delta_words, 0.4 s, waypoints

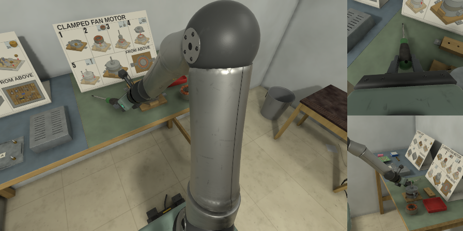R -229 501 531, -67 64 37, 47 -1 88, 33. Base. Camera 540, 0 74 67, 100 0 0

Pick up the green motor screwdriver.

R right 13 up 35 away 18 tipnear 2 ccw 9 tipright 10 close 5 B500500500
